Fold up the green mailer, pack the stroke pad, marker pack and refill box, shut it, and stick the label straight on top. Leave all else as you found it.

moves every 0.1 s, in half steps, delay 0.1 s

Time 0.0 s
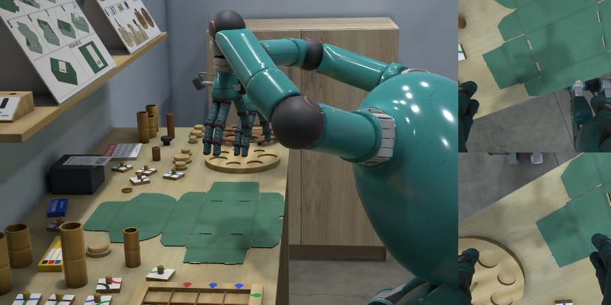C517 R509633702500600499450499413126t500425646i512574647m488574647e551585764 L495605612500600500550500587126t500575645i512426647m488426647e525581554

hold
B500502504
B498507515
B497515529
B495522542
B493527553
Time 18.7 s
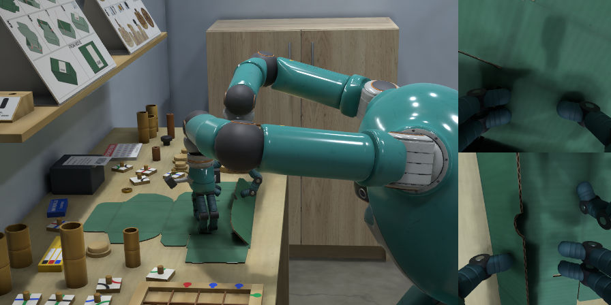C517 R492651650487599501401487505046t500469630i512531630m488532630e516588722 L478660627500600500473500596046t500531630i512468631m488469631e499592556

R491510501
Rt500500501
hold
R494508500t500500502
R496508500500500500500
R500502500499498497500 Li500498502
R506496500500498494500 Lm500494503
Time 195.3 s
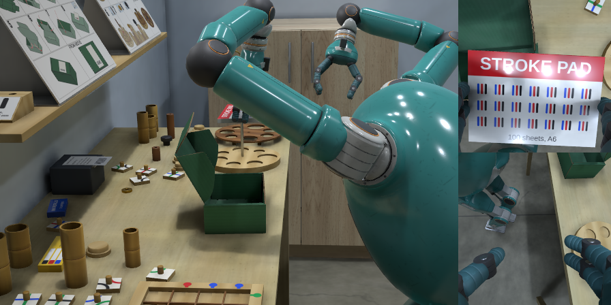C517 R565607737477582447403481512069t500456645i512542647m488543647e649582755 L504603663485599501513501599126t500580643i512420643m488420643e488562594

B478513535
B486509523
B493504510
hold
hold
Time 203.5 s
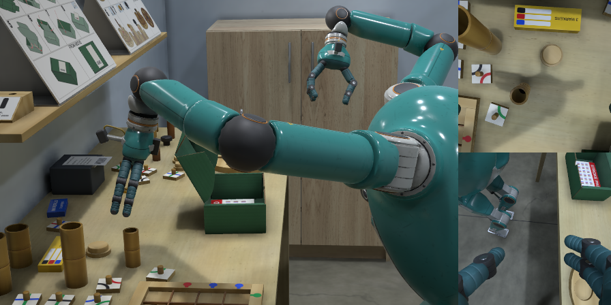C517 R561607723483582445402481501069t500456645i512542647m488543647e641583749 L437627588475597498501502600126t500591635i512410637m488410637e499584536

L412498553500502506500
L415500550499502519500
L415504539501500532500e486504544
L423520525501500537500
L435540514501500532500
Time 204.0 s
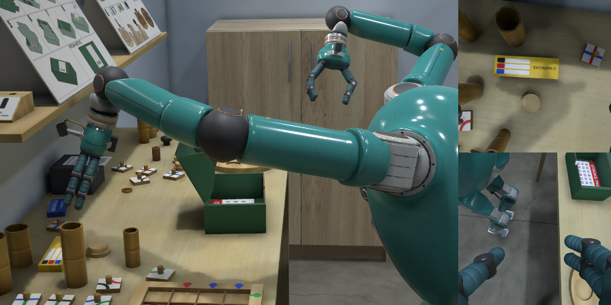C517 R561607723483582445402481501069t500456645i512542647m488543647e641583749 L415627598464593498501503600126t500591635i512410637m488410637e493585551

L459572508500500511500
L483584505501500492500
L497558501502500490500
L502520501
hold
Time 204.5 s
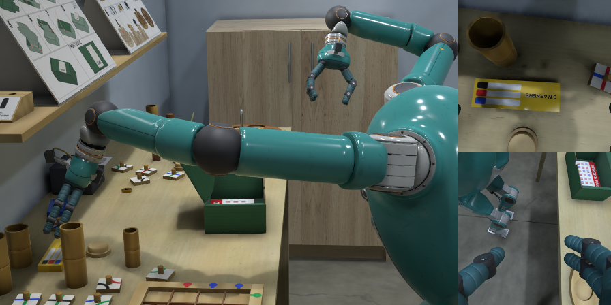C517 R560607723483582445402481501069t500456645i512542647m488543647e642583749 L406642600457590498501502600126t500591635i512410637m488410637e490593555

hold
hold
hold
L494522483500502496500
L489542466500502489500
L490550464499502485500
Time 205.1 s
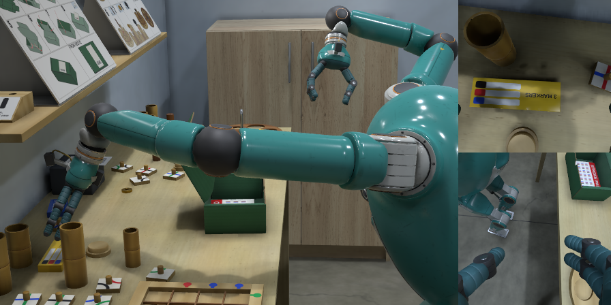C517 R561607723483582445402481501069t500456645i512542647m488543647e642583749 L405646598459591499502502600126t500591635i512410637m488410637e490595555

L493544472500500483500
L495538483499500485500
L498534495500500489500
L498530499501500492500
L498528499501500492500
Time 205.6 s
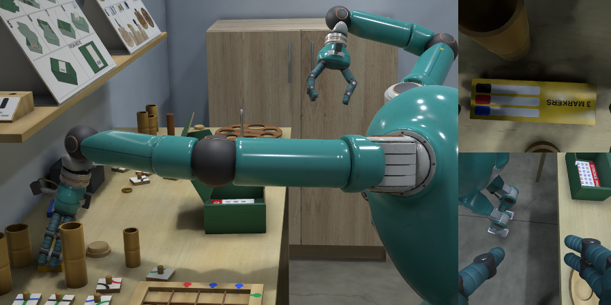C517 R561607723483582445402481501069t500456645i512542647m488543647e642583749 L404657593471596499503502600126t500591635i512410637m488410637e488601561

L499518502
L499506502
hold
hold
L501500498t500492506i500510507m500510507
L501496498t500489508i500514509m500514509
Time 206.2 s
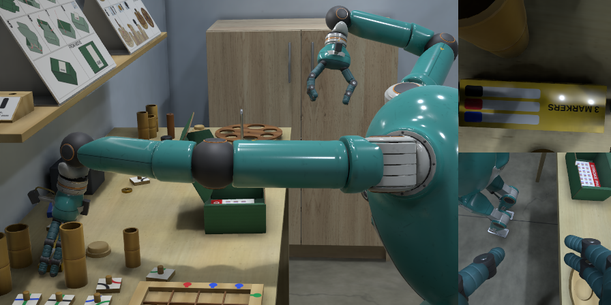C517 R561607723483582445402481501069t500456645i512542647m488543647e642582749 L404659593474597499503502600126t500591635i512410637m488409636e488602564

L501494498498500499500t500488508i500514509m500514509
L500496500t500487508i500508504m500514508
L500500500t500499500i500502501m500508504
Lt500499500i500505502m500503501
Lt500494502i500510504m500507502
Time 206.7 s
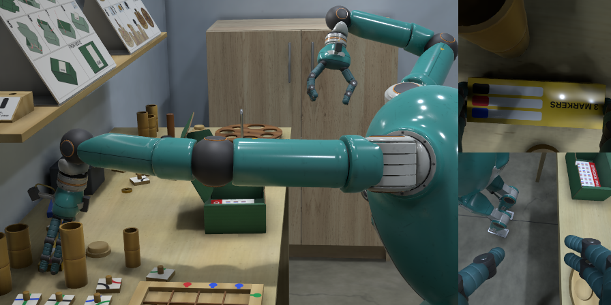C517 R561607723483582445402481501069t500456645i512542647m488543647e641583749 L404658593474597498503502600126t500584640i512421644m488419643e488601564

L500502500t500486506i500514505m500511504
L500492500500500504500t500482508i500516506m500514506
L500484500502500507500m500513505
L501480498502500507500m500511504
L502480501500500506500i500515505
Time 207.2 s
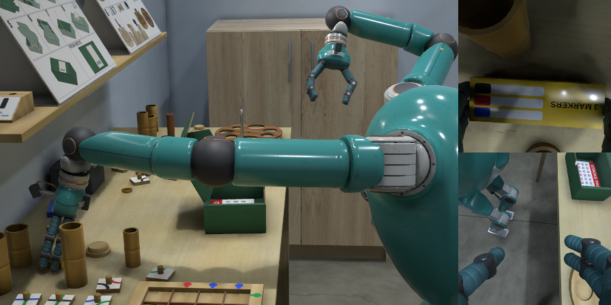C517 R561607723483582445402481501069t500456645i512542647m488543647e641583749 L404656592471596499503502600126t500582642i512423645m488422644e488600561

L502488501500500504500t500484506
hold
hold
hold
hold
L502480522499500508500
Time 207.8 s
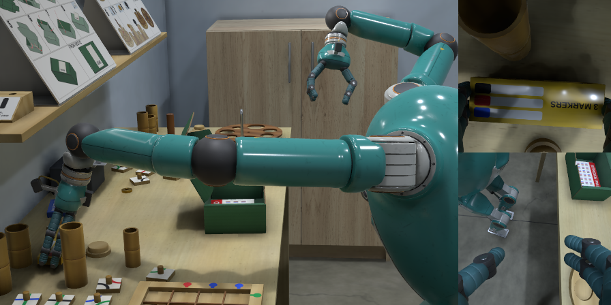C517 R561607723483582445402481501069t500456645i512542647m488543647e642583749 L404654593469595499503502600126t500581642i512423645m488423644e489599558

L504460542499500519500
L506434536500500523500
L505416521502500524500
L505404508502500524500
L515408501500500517500
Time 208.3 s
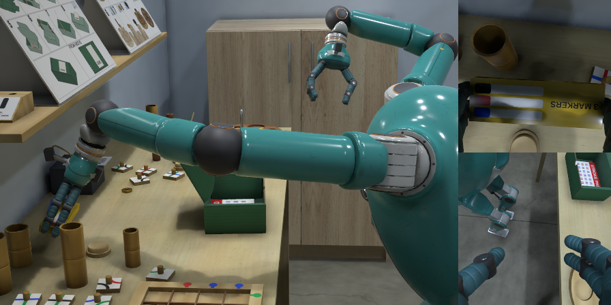C517 R561607723483582445402481501069t500456645i512542647m488543647e641582749 L405638600452588499503502600126t500581642i512423645m488422644e490593554

L544438497500500487500
L571472492500500460500
L585490478499500457500e509480486
L586496464498500470500e519484454
L586498451499498485500e529486428
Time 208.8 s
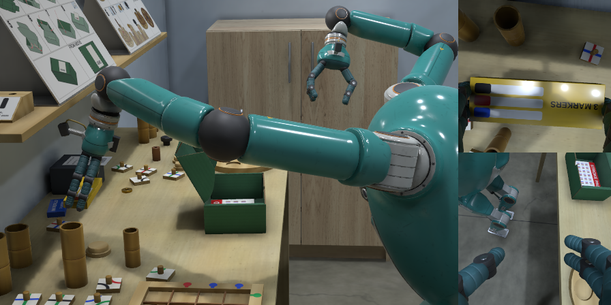C517 R560607723483582445402481501069t500456645i512542647m488543647e641582749 L423626595471596498503502600126t500581642i512423645m488423644e495584546

L586500451
L590504463500500496500
L595506480
L597508491
L596508499
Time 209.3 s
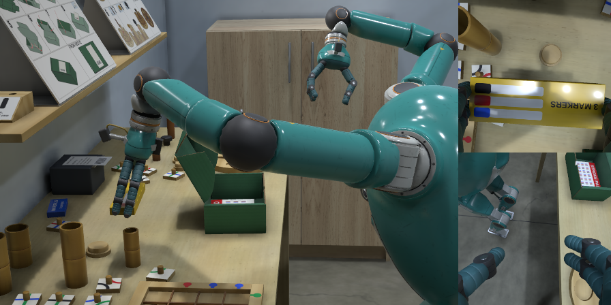C517 R561607723483582445402481501069t500456645i512542647m488543647e642582749 L448627587473596498502502600126t500581642i512423645m488423644e505582526

L599508503501498498500
L599508505
L599508505
L597508504500500500500e525490477
L597508502e524488481
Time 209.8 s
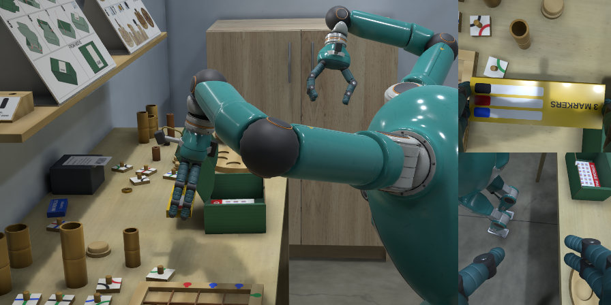C517 R561607723483582445402481501069t500456645i512542647m488543647e642583749 L476629588473596498501502600126t500581642i512423645m488423644e513581518

L597508504m500509504e518492487
L596508512e507492498
L589510525e492488516
L562510553
L532510580
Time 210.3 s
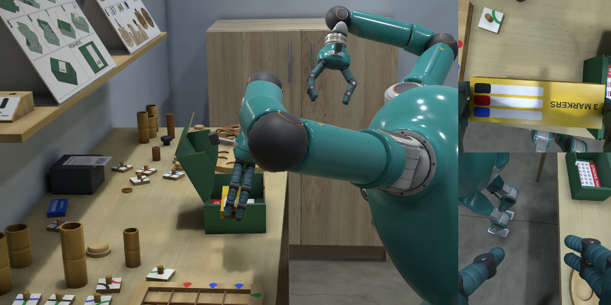C517 R561607723483582445402481501069t500456645i512542647m488543647e641582749 L498631592473596498501502600126t500581642i512423645m488422644e514579517

L508512595
L494510598
L487510598e453494604
L487510598e463494599
L487508600e471498602
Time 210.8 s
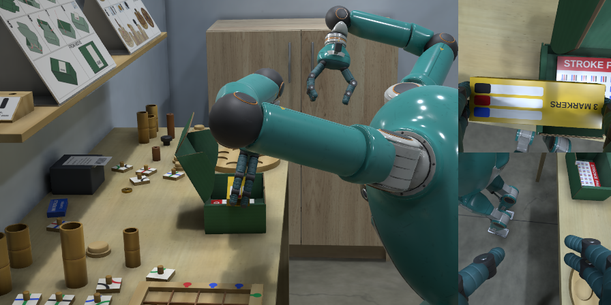C517 R561607723483582445402481501069t500456645i512542647m488543647e641583749 L498634620474597497501503600126t500581642i512423645m488422644e496576549

L487508598e477502596
L488510596e485504597
L490510590
L494506557
hold
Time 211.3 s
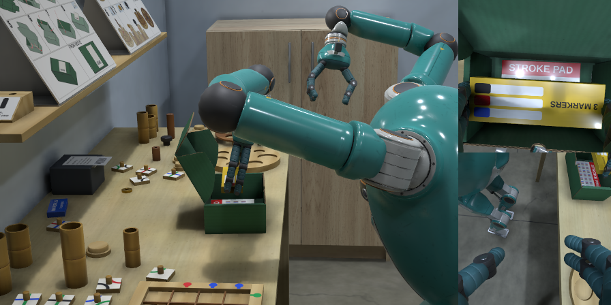C517 R561607723483582445402481501069t500456645i512542647m488543647e641582749 L496637643474597497501503600126t500581642i512423645m488422644e493577570

hold
hold
L494514500503500499500
L490532498
L491542497
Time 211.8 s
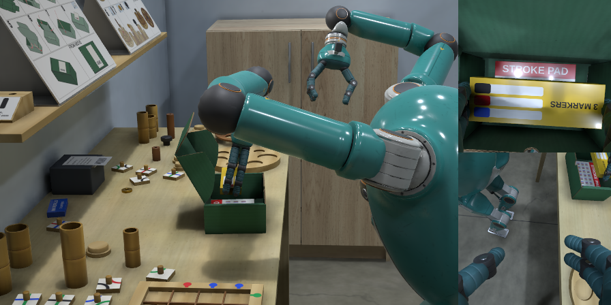C517 R561607723483582445402481501069t500456645i512542647m488543647e642582749 L494640643474597499501502600126t500581642i512423645m488422644e492580571

L496546499
L497550501
L497548501t500484506i500516505m500509503
L500538500
L500524500
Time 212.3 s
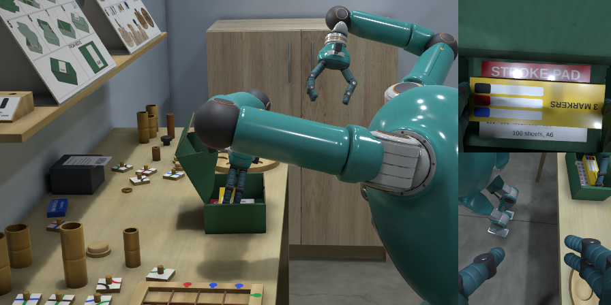C517 R561607723483582445402481501069t500456645i512542647m488543647e642582749 L494652643474597499501502600126t500581642i512423645m488422644e490585572

L500512500
hold
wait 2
Lt500492503i500508503m500504502
Lt500501500i500500501m500500501
Lt500502499i500499499m500498499
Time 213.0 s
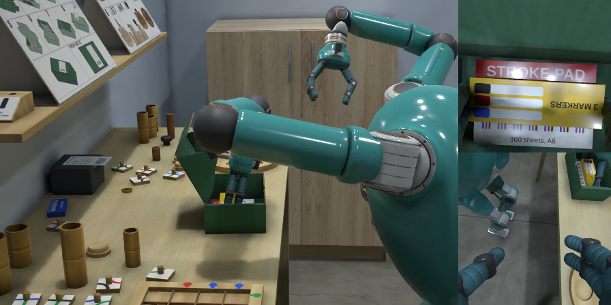C517 R561607723483582445402481501069t500456645i512542647m488543647e642582749 L494654643474597499501502600126t500582641i512422645m488421644e490587572

Lt500502498i500498498m500498498
Lt500502498i500497497m500497497
Lt500506496i500491494m500492495
Lm500493495
Lt500503498m500496498
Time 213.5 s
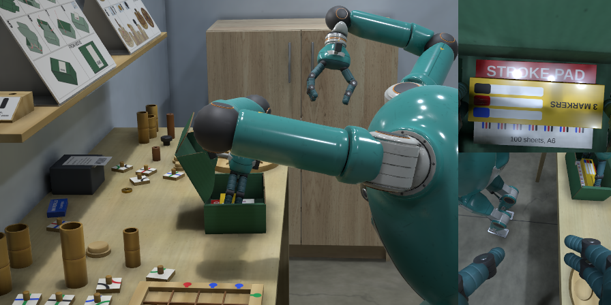C517 R561607723483582445402481501069t500456645i512542647m488543647e642582749 L494654643474597499501502600126t500588637i512415640m488414639e490587572

Li500498499
hold
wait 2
L500486500
L502460501e507472498
L502442501
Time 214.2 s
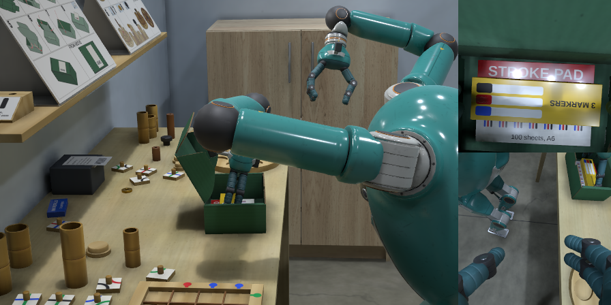C517 R561607723483582445402481501069t500456645i512542647m488543647e642582749 L494652643474597499501502600126t500589637i512413639m488413639e490587572

L503436499
L503452499
L500478500
hold
L500500500
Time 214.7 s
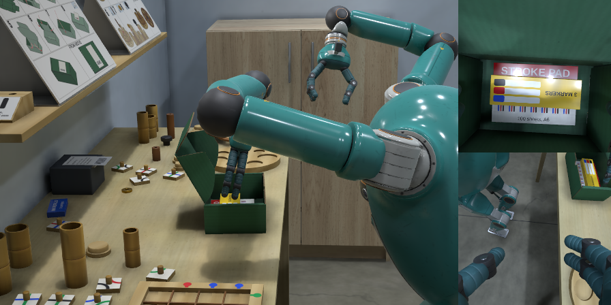C517 R561607723483582445402481501069t500456645i512542647m488543647e642582749 L494640643474597499501501600126t500589637i512413639m488413639e492580571

hold
L502492484500496500500t500493505i500510506m500509506
L507476453498490499500t500489507i500514508m500513508
L511470425498486499500t500489507i500513507m500513507
L512478411501482498500t500489505i500512504m500514504
L510486404501480498500t500491503i500511501m500513501e521490410
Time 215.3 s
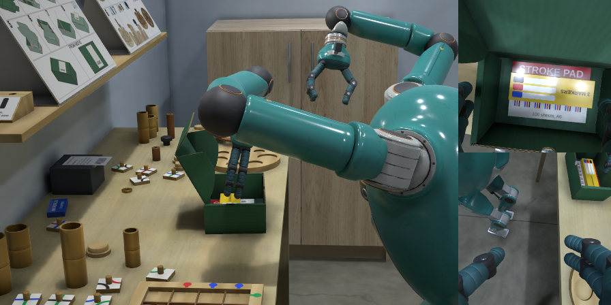C517 R561607723483582445402481501069t500456645i512542647m488543647e642582749 L495636634475597497495502600126t500580643i512424645m488423645e493578563

L513490402498480499500t500493501i500512500m500511500e527488410
L513490402498478499500t500495501i500505500m500504500e533492412
L511490402499478497500t500495500i500504500m500503500
L499490406499476497500m500501500
L478490411499472497500t500497500
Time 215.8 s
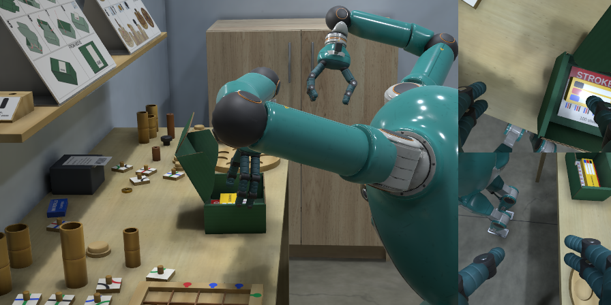C517 R561607723483582445402481501069t500456645i512542647m488543647e642583749 L499633607477597492475502597115t500569646i512436647m488436647e501576538

L449492430499468497500t500496500
L422494456499464497500t500498500i500502500m500502500
L407496476499464497500t500494501i500506501m500506501e494506504
L401498485498468499500t500499500i500501500m500501500e487500519
L402498489498468499500i500498500m500499500
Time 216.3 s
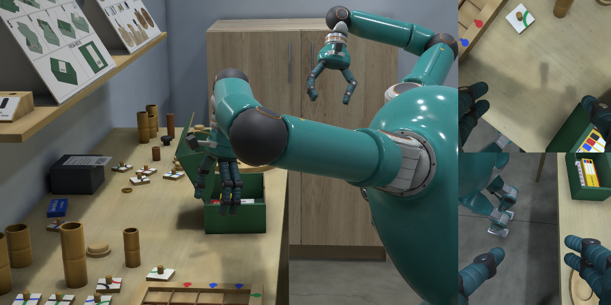C517 R561607723483582445402481501069t500456645i512542647m488543647e642583749 L483631591483598486447503585107t500564646i512440647m488440647e507579526

L401498491498468499500
L424498493500476500500i500498500
L463500497500488500500
Lm500499500
hold
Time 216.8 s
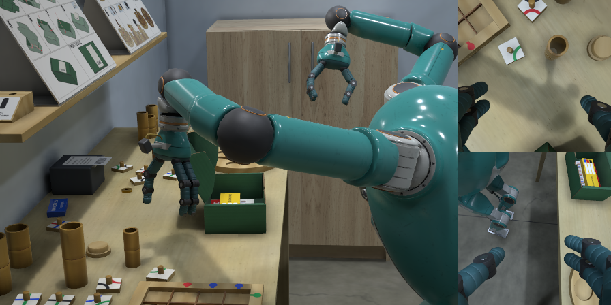C517 R560607723483582445402481501069t500456645i512542647m488543647e642582749 L462631588489598481429505570107t500563646i512438647m488439647e502580532

hold
hold
hold
L499498502
hold
hold
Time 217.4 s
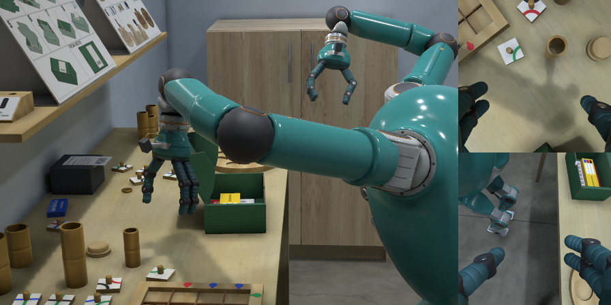C517 R561607723483582445402481501069t500456645i512542647m488543647e642582749 L462630589488597481429505570108t500563646i512438647m488438647e502580532

hold
B501501496
B504506486
B508512472
B512518459
B515523446
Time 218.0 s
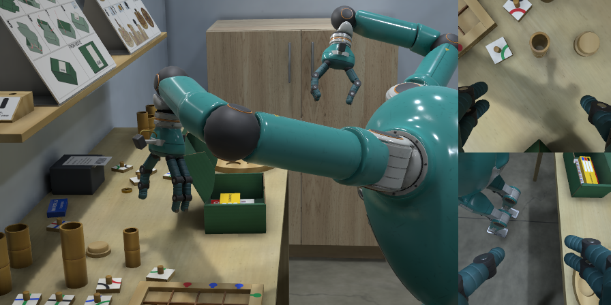C517 R565607723479582447402481509069t500456645i512542647m488543647e647582743 L456630597486597482435504576108t500563646i512438647m488438647e491580538

B518526437
B520529431
B521530429
B521529429
B520528432
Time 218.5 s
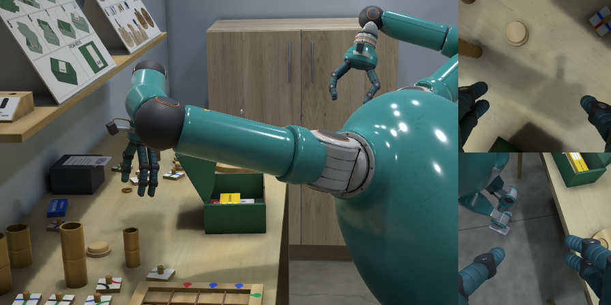C517 R576607721467582453407481531069t500456645i512542647m488543647e659582724 L441630623483597486454505588108t500563646i512438647m488438647e465580555

B517525439
B514521449
B511516460
B507511474
B503505489
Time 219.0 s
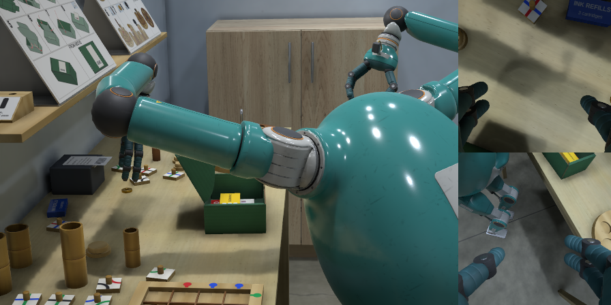C517 R585607717459582460415481549069t500456645i512542647m488543647e668582702 L433630648480598489472505596108t500563646i512438647m488438647e442580578

hold
hold
hold
hold
L480536520
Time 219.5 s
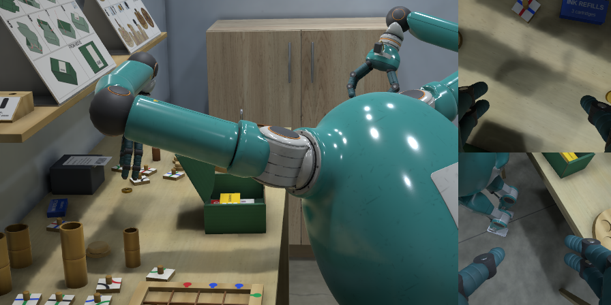C517 R585607717458582461415481550069t500456645i512542647m488543647e669582700 L433630649480597490473505596108t500563646i512438647m488438647e440580581

L459568542499500504500
L435564542494500515500
L418542531493500530500
L408520519490502539500
L400508512488502543500
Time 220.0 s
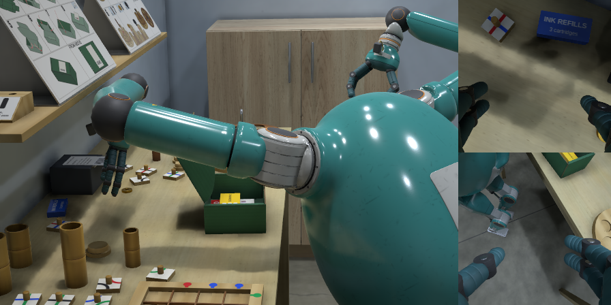C517 R585607717458582461415481550069t500456645i512542647m488543647e669582700 L414643658463591485472505596108t500563646i512438647m488438647e439586592

L396502510489502541500e505504534
L402502511491502535500
L438498505494502523500
L478500501
L498498499501500503500
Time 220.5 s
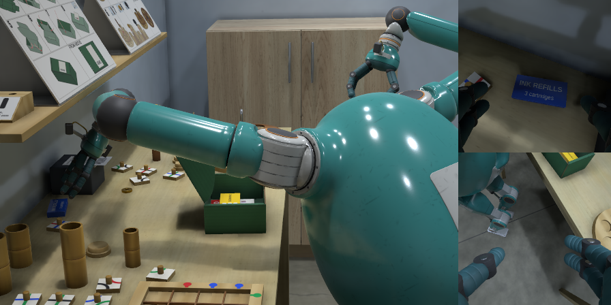C517 R585607717458582461415481550069t500456645i512542647m488543647e669583700 L395643660441578479473505596108t500563646i512438647m488438647e440588598

hold
hold
Le496514499
Le493530497
L498502499e493534497
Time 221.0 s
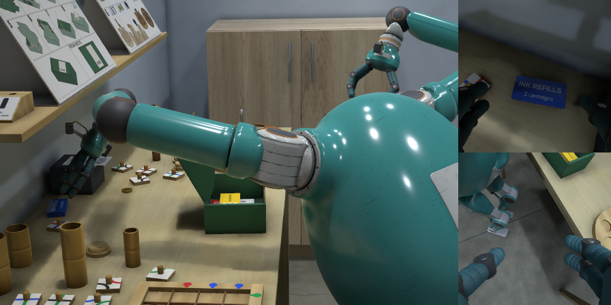C517 R585607717458582461415481550069t500456645i512542647m488543647e669583700 L395643660441578480473504596108t500563646i512438647m488438647e439591598

L498500499e493534497
Re500498500 Le494538498
Le496538500
Le497536503
L500502500e497538501
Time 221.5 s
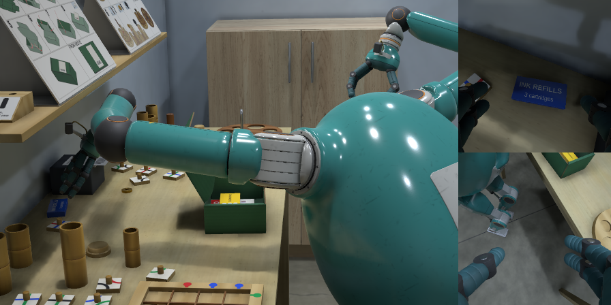C517 R585607717458582461415481550069t500456645i512542647m488543647e669582700 L395643660441578480473504596108t500563646i512438647m488438647e438599597

Le499526504
hold
hold
hold
hold
L479514499503512486500
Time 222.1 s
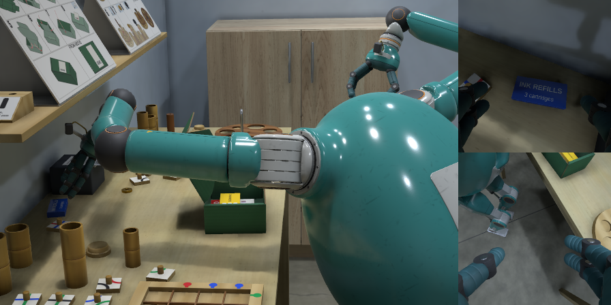C517 R585607717458582461415481550069t500456645i512542647m488543647e669583700 L395643660441578480473504596108t500563646i512438647m488438647e437604597

L462530499507522470500
L465538496509518463500
L477538498510512461500
L489532500507506469500
L496530500505502476500
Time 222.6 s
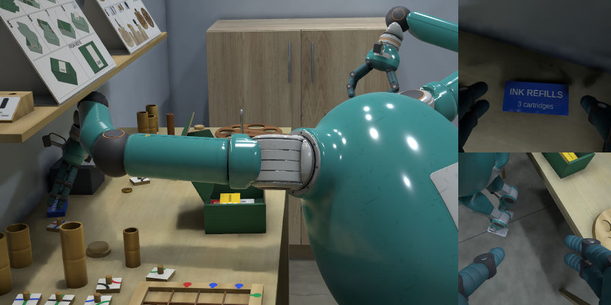C517 R585607717458582461415481550069t500456645i512542647m488543647e669583700 L388652660464593492487504599108t500563646i512438647m488438647e437606596

L496526499503500480500
L496524499504498482500
L500514500
L500510500499500497500
L500510500
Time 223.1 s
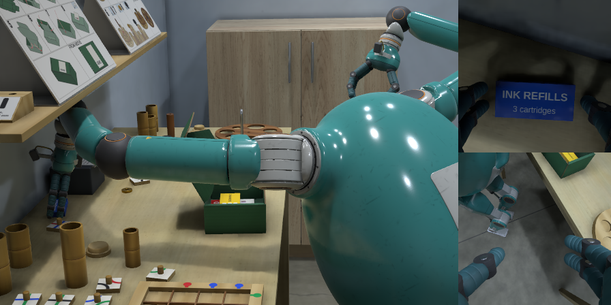C517 R585607717458582461415481550069t500456645i512542647m488543647e669582700 L388656660477597495487502599108t500563646i512438647m488438647e437608598

hold
L500510500498500499500t500496500i500504500m500504500
L500508500t500488500i500511500m500512500
L500506500496500499500i500511500
L501504498i500511500m500513500
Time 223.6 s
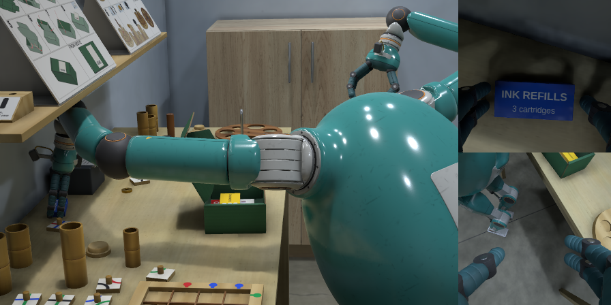C517 R585607717458582461415481550069t500456645i512542647m488543647e669583700 L388656660478597495487502599096t500558645i512446647m488444646e438608598

L501502498t500491500i500504500m500506500
Li500505500m500506500
Lt500503501i500501500m500502501
L499502497497500501500t500501501i500505500m500505500
Lt500496501i500508500m500508500
L500494500497500507500t500492501m500507500
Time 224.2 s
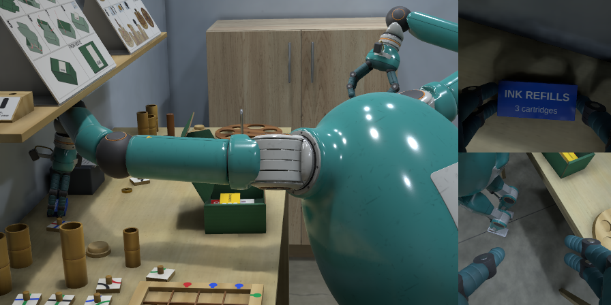C517 R585607717458582461415481550069t500456645i512542647m488543647e669583700 L388656660478597494487503599088t500556646i512451647m488451647e438607598

L502486501497500514500t500489501i500510500m500509500
L503478499496500516500t500486500m500509500
L503480499497500514500
L502490501499500508500m500509500
Lt500489500i500510500
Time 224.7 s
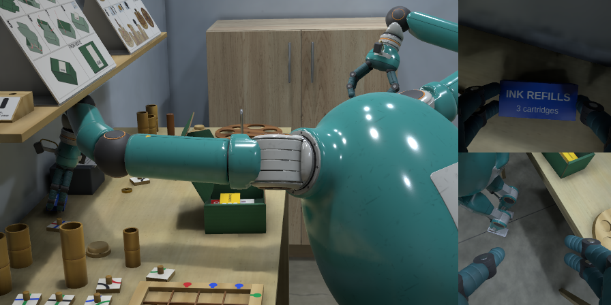C517 R585607717458582461415481550069t500456645i512542647m488543647e669583700 L388652660468594492487504599084t500554646i512453647m488453646e437606596

hold
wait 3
L501500498
hold
hold
hold
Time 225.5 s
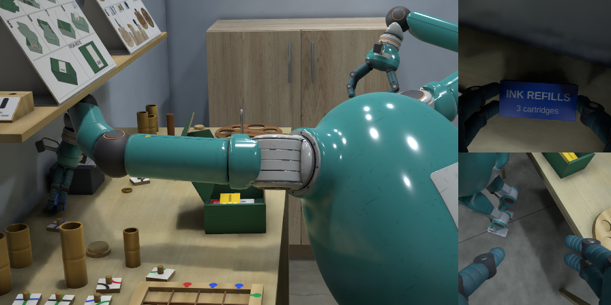C517 R585607717458582461415481550069t500456645i512542647m488543647e669583700 L388652659467594492487504599084t500555646i512454647m488454647e437606596

L511476500496500528500
L529452498492502550500
L555452497494502538500
L574468496
L584484493502500490500
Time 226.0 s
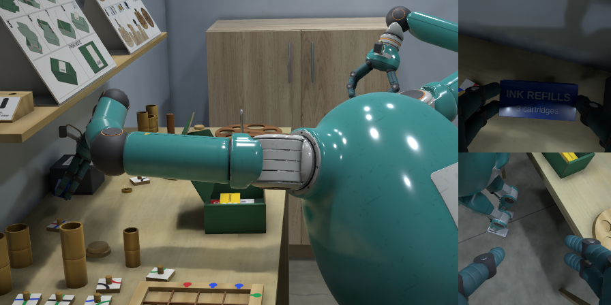C517 R585607717458582461415481550069t500456645i512542647m488543647e669583700 L396644659445583490487504599084t500555646i512454647m488454647e436603591

L588492492503500474500e500482489
L588490488502504465500e501472481
Re499492497 L582480479503510463500e501462468
Re500504500 L572466467501520468500e503462452
L560454454500530477500
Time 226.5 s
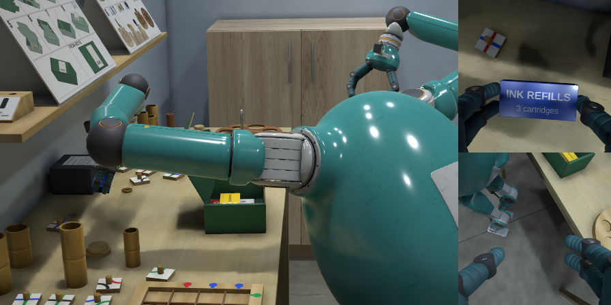C517 R585607717459582460415481550069t500456645i512542647m488543647e669581700 L420640654466594494493504600084t500555646i512454647m488454647e436597585

L555442450500536483500
L548444452499536487500
L530466471499524491500
L510488489
hold
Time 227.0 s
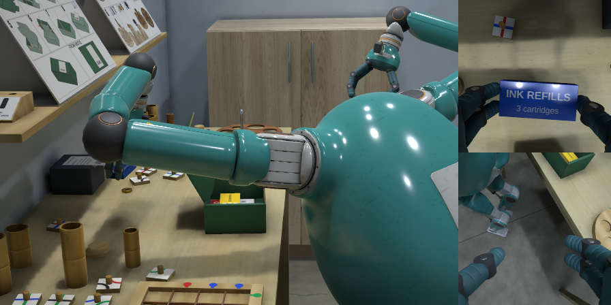C517 R585607717458582461415481550069t500456645i512542647m488543647e669582700 L432628644476597501520504598084t500555646i512454647m488454647e438591571

hold
B500499501
B498496508
B495491520
B492484535
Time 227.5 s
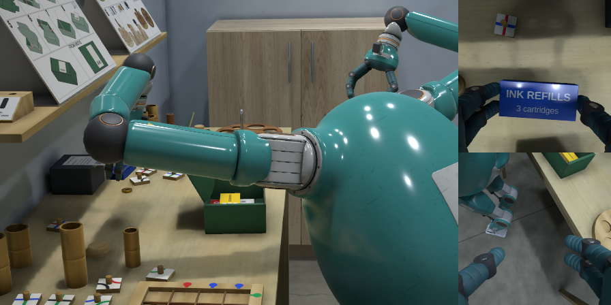C517 R584607718459582460414481548069t500456645i512542647m488543647e669582701 L432629642477597501518504598084t500555646i512454647m488454647e439591570

B489477548
B487472559
B486469566
B485467570
B484466573
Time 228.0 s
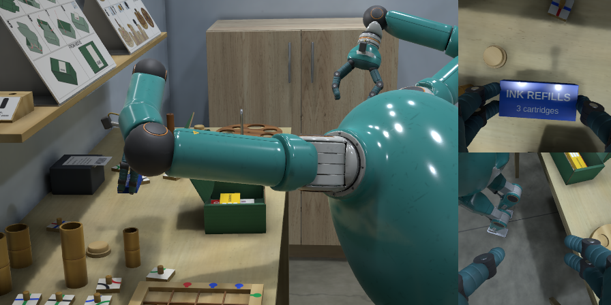C517 R575607722468582452406481529069t500456645i512542647m488543647e661582722 L441629616477597496497504600084t500555646i512454647m488454647e460591550

B485467570
B486469566
B488472558
B490477548
B492483536
